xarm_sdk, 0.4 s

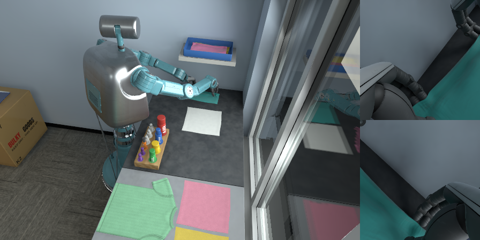R 710 -180 27, 16 -9 -98, 88 46 9, 28, tips 15 25 124, 21 68 125, 5 69 125. L 614 -26 25, 12 -11 -99, -96 -27 -9, 28, tips 15 -25 124, 21 -68 125, 4 -69 125. Base. Camera -512 -1213 1193, 48 56 -68, 77 -63 2
right.set_servo_cartesian([710.3, -179.8, 26.7, 174.5, 8.9, 116.9])
right.set_gripper_position(251)
right.move_thumb(15.2, 25.3, 124.2)
right.move_index(21.3, 68.4, 125.1)
right.move_middle(4.5, 68.8, 124.9)
left.set_servo_cartesian([613.7, -25.8, 25.1, -175.1, -7.8, -75.2])
left.set_gripper_position(250)
left.move_thumb(15.0, -25.2, 124.4)
left.move_index(21.2, -68.3, 125.4)
left.move_middle(3.9, -68.7, 125.2)
base.move(0.0, 0.0, 0.0)

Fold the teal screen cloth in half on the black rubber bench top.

right.set_servo_cartesian([710.2, -179.8, 17.7, 174.5, 8.9, 116.9])
right.set_gripper_position(248)
right.move_thumb(15.4, 24.6, 123.8)
right.move_index(21.2, 68.7, 124.8)
right.move_middle(4.6, 68.6, 124.8)
left.set_servo_cartesian([613.7, -25.9, 16.3, -175.1, -7.8, -75.2])
left.set_gripper_position(249)
left.move_thumb(15.0, -24.7, 124.4)
left.move_index(21.3, -68.7, 125.7)
left.move_middle(3.8, -68.7, 125.8)
base.move(-0.1, 0.0, 0.0)
